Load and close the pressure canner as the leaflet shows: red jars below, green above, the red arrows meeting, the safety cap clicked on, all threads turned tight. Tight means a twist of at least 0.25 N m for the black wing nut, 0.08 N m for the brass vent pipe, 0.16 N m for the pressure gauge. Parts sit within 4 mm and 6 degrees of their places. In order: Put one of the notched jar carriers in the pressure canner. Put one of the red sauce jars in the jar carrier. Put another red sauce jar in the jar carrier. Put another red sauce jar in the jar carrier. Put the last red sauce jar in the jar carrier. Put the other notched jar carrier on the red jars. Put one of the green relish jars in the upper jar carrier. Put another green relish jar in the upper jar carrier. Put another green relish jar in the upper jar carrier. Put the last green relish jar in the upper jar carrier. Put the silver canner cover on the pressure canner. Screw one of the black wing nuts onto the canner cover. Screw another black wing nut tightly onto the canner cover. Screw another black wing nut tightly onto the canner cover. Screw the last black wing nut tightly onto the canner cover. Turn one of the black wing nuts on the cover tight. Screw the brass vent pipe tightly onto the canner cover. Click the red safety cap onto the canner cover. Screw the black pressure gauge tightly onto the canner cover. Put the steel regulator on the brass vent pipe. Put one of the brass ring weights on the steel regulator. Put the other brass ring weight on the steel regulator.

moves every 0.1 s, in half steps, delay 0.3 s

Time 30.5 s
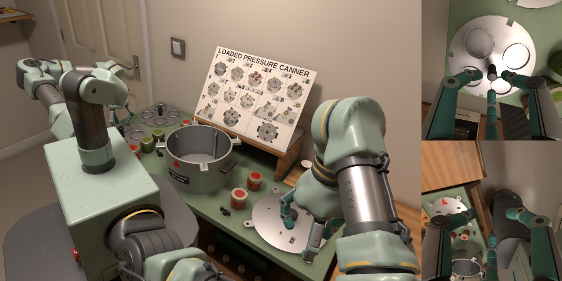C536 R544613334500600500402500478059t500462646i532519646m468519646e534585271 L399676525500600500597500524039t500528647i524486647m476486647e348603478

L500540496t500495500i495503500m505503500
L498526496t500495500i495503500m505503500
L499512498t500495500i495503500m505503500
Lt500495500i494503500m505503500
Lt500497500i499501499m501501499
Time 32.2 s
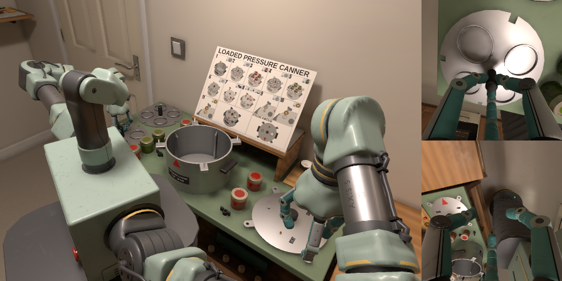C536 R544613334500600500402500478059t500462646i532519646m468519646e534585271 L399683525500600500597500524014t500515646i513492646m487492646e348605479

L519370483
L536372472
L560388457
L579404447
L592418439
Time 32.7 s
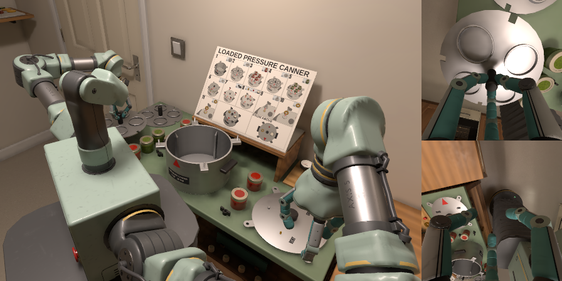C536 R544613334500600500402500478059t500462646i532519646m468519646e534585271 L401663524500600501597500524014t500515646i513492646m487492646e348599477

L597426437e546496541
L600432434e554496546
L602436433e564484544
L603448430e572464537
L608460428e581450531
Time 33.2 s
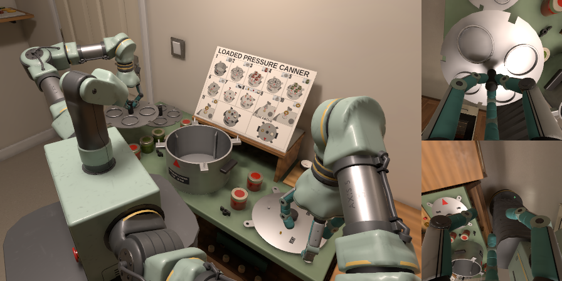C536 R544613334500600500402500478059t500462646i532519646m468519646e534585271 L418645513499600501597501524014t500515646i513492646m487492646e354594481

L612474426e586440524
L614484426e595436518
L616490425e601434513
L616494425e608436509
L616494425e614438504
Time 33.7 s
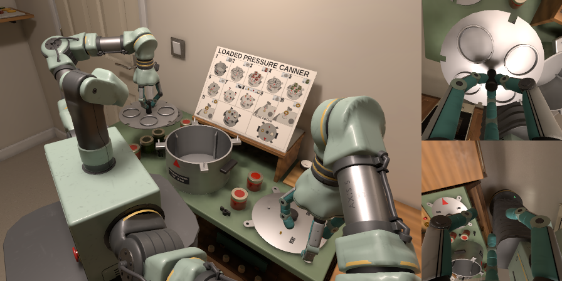C536 R544613334500600500402500478059t500462646i532519646m468519646e534585271 L440637498499600501597501524014t500515646i513492646m487492646e370587488

L616494425e618444498
L616494425e622448491
L616494425e626454485
L614498426e627460483
L609506430e625474482
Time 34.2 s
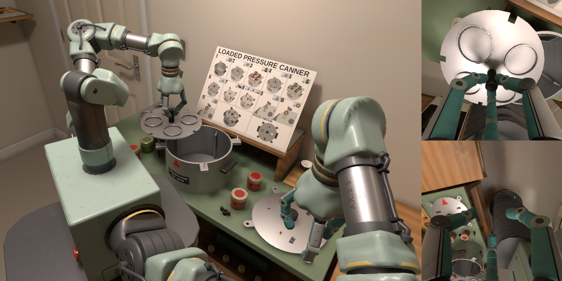C536 R544613334500600500402500478059t500462646i532519646m468519646e534585271 L465637483498600501597501524014t500515646i513492646m487492646e393574490

L585526444498500496500e604504499
L558544462e575526512
L527538482
hold
hold
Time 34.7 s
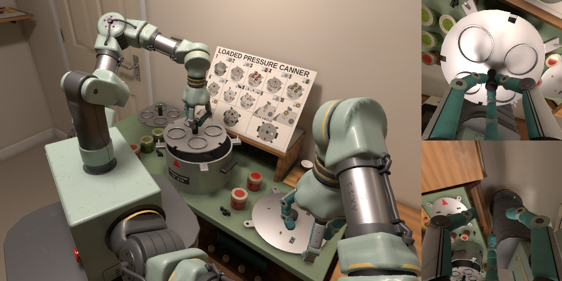C536 R544613333500600500402500478059t500462646i532519646m468519646e534585271 L486640469499600501597501524014t500515646i513492646m487492646e419567487

hold
L499494498
hold
hold
hold
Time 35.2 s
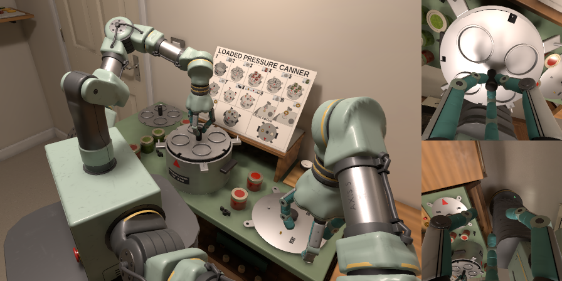C536 R544613333500600500402500478059t500462646i532519646m468519646e534585271 L489644467500600500597500524014t500515646i513492646m487492646e423570489

L496496502
hold
hold
L498494501
hold
Lm536520469
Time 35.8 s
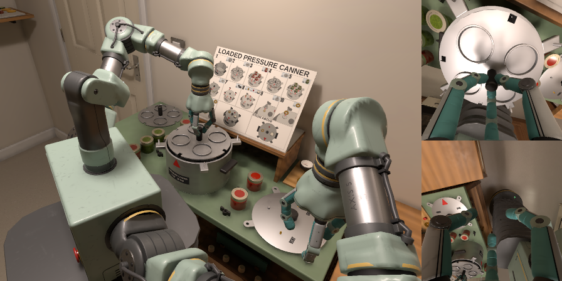C536 R544613333500600500402500478059t500462646i532519646m468519646e534585271 L489644467500600500597500524014t500515646i513492646m487492646e423570489

hold
L497506499500502500500
L497528499498504501500
L497558499499506503500
L497586499
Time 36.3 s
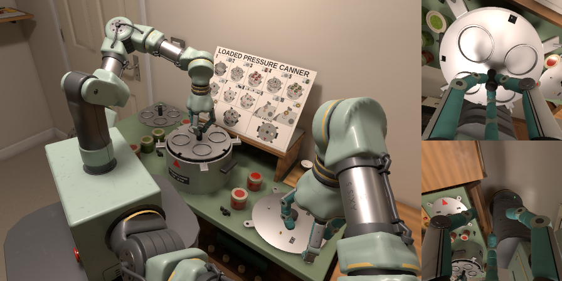C536 R544613333500600500402500478059t500462646i532519646m468519646e534585271 L489644468500600500597500524014t500515646i513492646m487492646e423570489

L497602499e536552528
L497610499
L497608499
L497606499
L497592499
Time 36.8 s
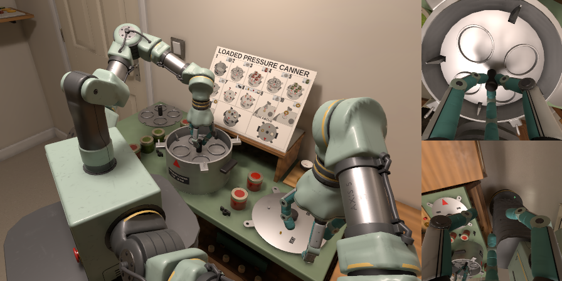C536 R544613333500600500402500478059t500462646i532519646m468519646e534585271 L489660468498600500598502522014t500515646i513492646m487492646e428576492

L497568499
L497540499
L497518499
L497502499
hold
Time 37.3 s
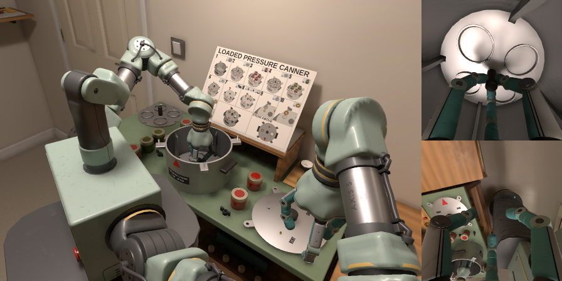C536 R544613333500600500402500478059t500462646i532519646m468519646e534585271 L489681468498600500598502522014t500515646i513492646m487492646e435587497

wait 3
L497498499t500486492i479511487m521511487
Lt500501500i499500500m501500500
L497496499t500501500i501499500m499499500
L497494499t500502500i502499500m498499500
L497478499t500503499i502499499m498499499
L497460499t500508500i507496500m493496500
L494438501t500516501i514492500m486493500e477472492
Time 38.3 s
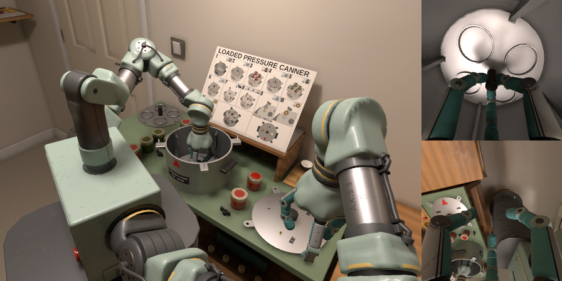C536 R544613333500600500402500478059t500462646i532519646m468519646e534585271 L489682468499600500598501521018t500517646i515491647m485491647e436588497

L488424503t500522501i519489500m481489500e470468491
L475408506499500503500t500520500i518490500m482490500e452462490
L457398512498500505500t500512500e436456488
L435396517499500507500e417458489
L417402520
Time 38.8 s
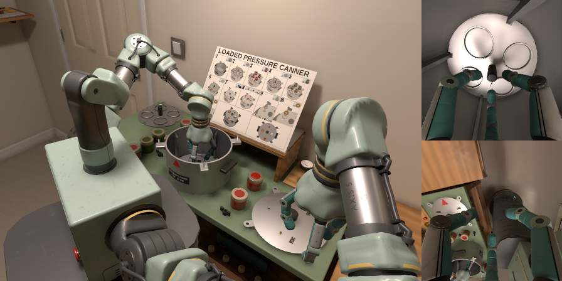C536 R544613333500600500402500478059t500462646i532519646m468519646e534585271 L489674468499600500598501522049t500534647i528484647m472484647e432584496

L404412524500500504500
L396422527498500505500
L391438529499500507500
L383456530499500507500
L379478532499500507500
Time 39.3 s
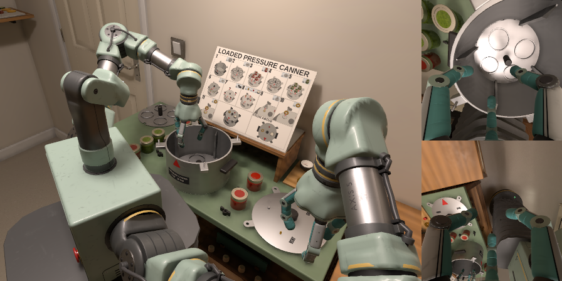C536 R544613333500600500402500478059t500462646i532519646m468519646e534585271 L476653471496600499598504522075t500546647i539477647m461477647e413576494

L375498533501500506500e381560501
L377522533501500506500
L381542531501500506500
L391556529499500509500
L401562527e423636507
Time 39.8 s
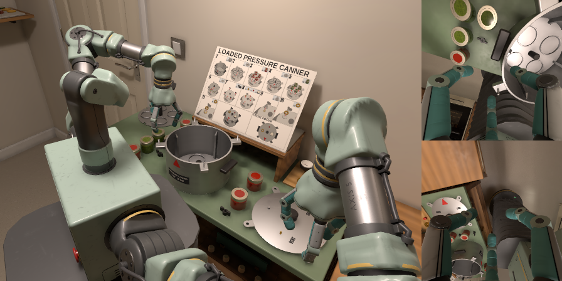C536 R544613333500600500402500478059t500462646i532519646m468519646e534585271 L451645478492600498597508521075t500546647i540477647m461477647e387580492

L422558520501500506500e445638508
L449550513e469602504
L469542509502500504500e477516488
L475538506e472464475
L473536503e472452470
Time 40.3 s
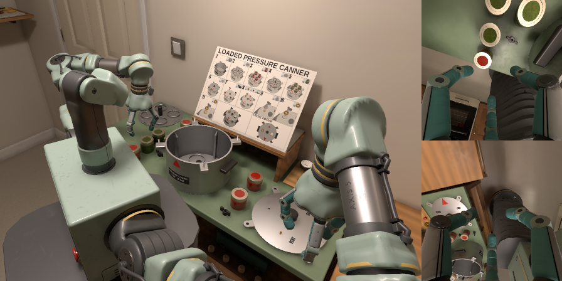C536 R544613333500600500402500478059t500462646i532519646m468519646e534585271 L429655484489599497597512521075t500546647i540477647m461477647e366607494

L472536501e476466473
L477546503e487486484
L482560503500500500500e491500493
L490552502e498508501
L494530501
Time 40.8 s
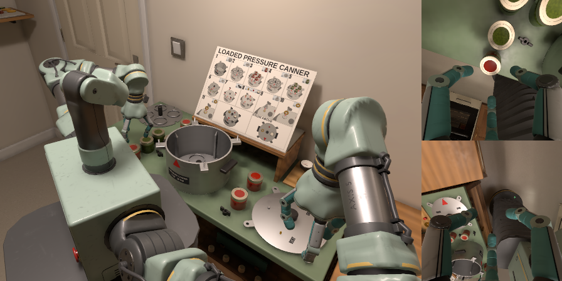C536 R544613333500600500402500478059t500462646i532519646m468519646e534585271 L423664485487599497597513521075t500546647i540477647m461477647e361606490

hold
hold
hold
hold
L499512498t500497500i498501500m502501500
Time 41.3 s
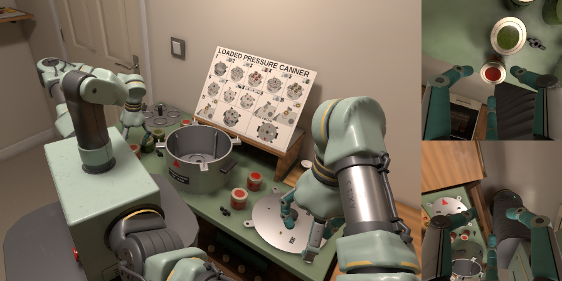C536 R544613334500600500402500478059t500462646i532519646m468519646e534585271 L421673486487599497597513521075t500546647i540477647m461477647e359605489

L500528500t500495500i496503500m504503500
L500540500t500495500i496503500
L498540501t500495500i495503500m504503500
L497528499t500495500i495502500m504502500
L498514496501500502500t500495500i495502500m504502500
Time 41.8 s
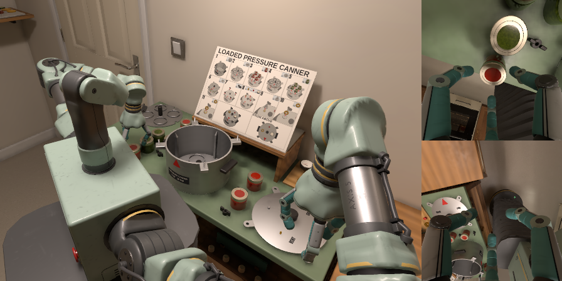C536 R544613333500600500402500478059t500462646i532519646m468519646e534585271 L421675486487599497597513522071t500543647i538478647m462478647e359606489

Lt500494500i495503500m504502500
Lt500495500i495503500m504502500
L497498499t500501500i499501500m504502500
Lt500494498i492505497m507504498
Lt500481493i477514490m522513491
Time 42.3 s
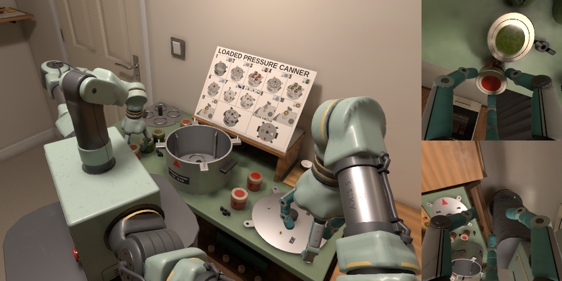C536 R544613333500600500402500478059t500462646i532519646m468519646e534585271 L421681486486599497597514521056t500535647i532482647m468481647e361609490

Lt500469487i464521480m534520481
L499494498t500467485i461523476m538522477
L499486498
L501462497
L506440498500502500500
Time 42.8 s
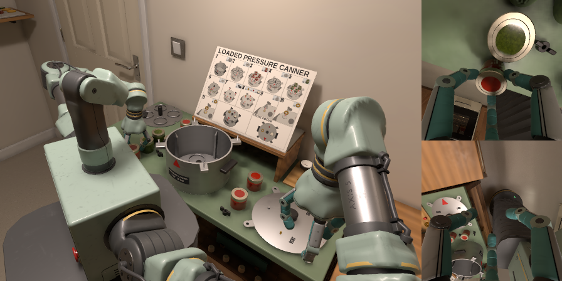C536 R544613334500600500402500478059t500462646i532519646m468519646e534585271 L421681486486599497597514521051t500532646i529483646m470483646e361609490

L510432498
L516436497e514516513
L518444497e519532520
L520448496e528540525
L518452497e526524521
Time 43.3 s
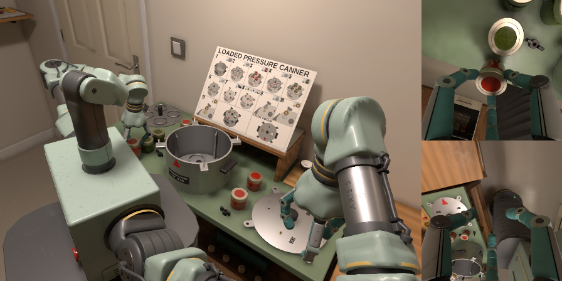C536 R544613333500600500402500478059t500462646i532519646m468519646e534585271 L423672486486599498597514521050t500532646i529483646m470483646e361607490

L522454495e529488516
L526456495500502500500e527444506
L533454495e531422502
L536456493e534418499
L541454494499502498500e540420496
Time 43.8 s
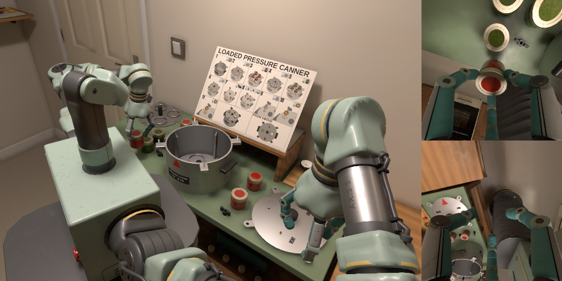C536 R544613334500600500402500478059t500462646i532519646m468519646e534585271 L427662486486599497597515521050t500532646i529483646m470483646e366612494

L554440494e554408494
L572422491499502498500
L590416481
L601422468500504500500
L605440451500504500500
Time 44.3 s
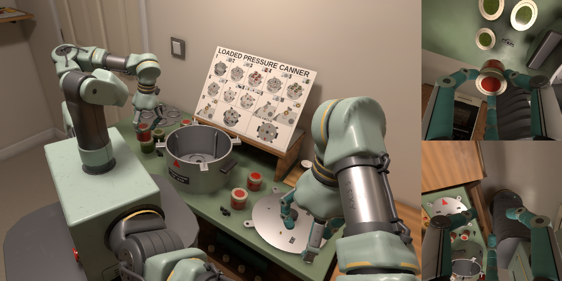C536 R544613334500600500402500478059t500462646i532519646m468519646e534585271 L436652485486599497597514519050t500532646i529483646m470483646e373595494

L606458438e619434489
L601484427499504498500e620460497
L596510424e619478499
L578546434e609498506
L559580449e597520513
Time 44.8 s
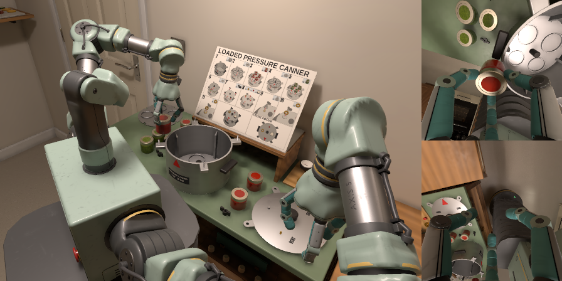C536 R544613333500600500402500478059t500462646i532519646m468519646e534585271 L458639477485599498597515517050t500532646i529483646m470483646e395574491

L532606469e576540524
L513618486e556552530
L500606496t500468485i463523477m537523477e538552527
L496584500
L496550500
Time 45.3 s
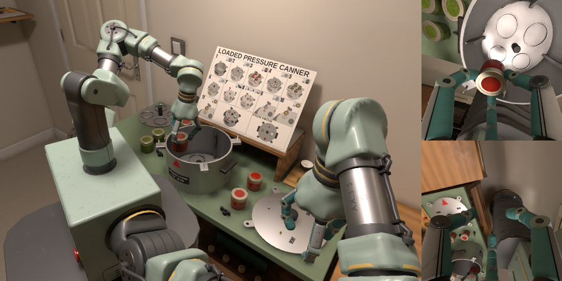C536 R544613333500600500402500478059t500462646i532519646m468519646e534585271 L473653465485599498598515516050t500532646i529483646m470483646e418574492

hold
hold
hold
hold
hold
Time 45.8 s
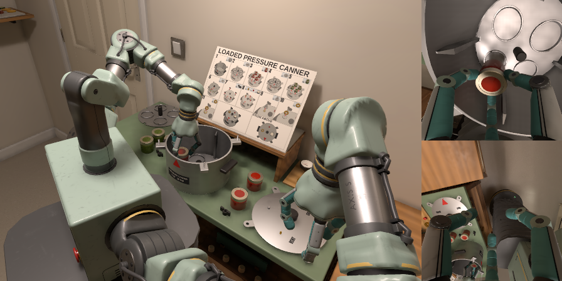C536 R544613333500600500402500478059t500462646i532519646m468519646e534585271 L473667465486599498598514516050t500532646i529483646m470483646e423581496

L498510501501500497500
L496526502
L496542502501500497500
L498550501
L498546501
L497538499
L497522499
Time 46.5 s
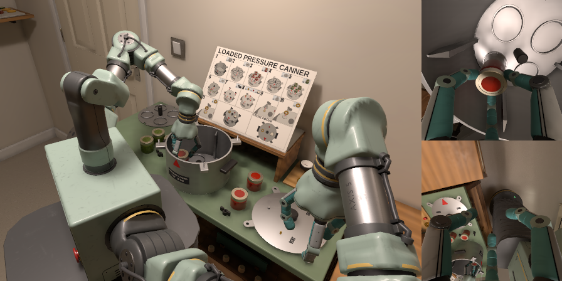C536 R544613333500600500402500478059t500462646i532519646m468519646e534585271 L473671465487599498598513516050t500532646i529483646m470483646e424583497

hold
hold
hold
hold
L498498501500502500500t500475490i471519485m530518485
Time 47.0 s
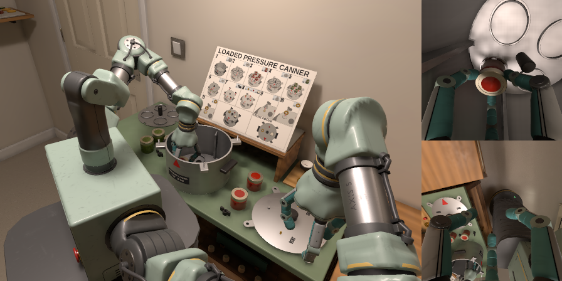C536 R544613333500600500402500478059t500462646i532519646m468519646e534585271 L473678465487599498598513516050t500532646i529483646m470483646e427587498

Lt500491498i489507497m511507497
Lt500501500i501500500m499500500
L498494501t500502500i501499500m498499500
L497480499500498500500t500503500i502499500m498499500
L497460499t500503500i502499500m498499500e488486497
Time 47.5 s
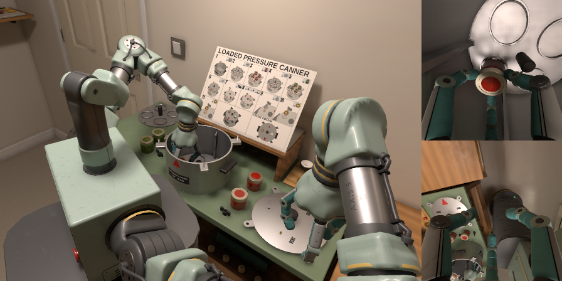C536 R544613333500600500402500478059t500462646i532519646m468519646e534585271 L473678465487599498598513515052t500533646i529482647m470482646e427587498

L499444498
L497434499i502499500
L497416499501492497500t500501500
L496396500500484496500t500501500i501500500
L494380502501474493500e445454478
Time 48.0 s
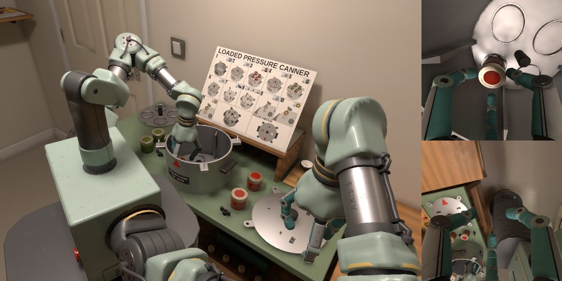C536 R544613333500600500402500478059t500462646i532519646m468519646e534585271 L473672465488599498598513516059t500537647i532481647m467481646e425585498

L491372504501470493500e442456475
L483372507503466492500e437460475
L476374510503466492500
L469376513503466492500
L462378518503466492500
